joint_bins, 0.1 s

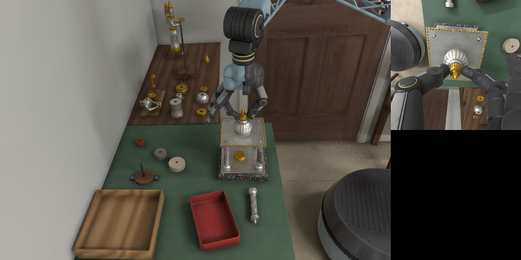R joints 13 67 85 92 113 -84 -116, 659 377 220, 0 0 -100, 98 22 0, 20, tips 0 -23 175, 30 99 175, 0 20 177, -30 99 175. Torso joints 511. Camera 512 1175 808, 28 -73 -62, -95 -30 -8

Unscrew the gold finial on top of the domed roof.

127 131 131 127 126 124 96 8 128 128 128 128 128 128 128 128 128 128 128 128 128
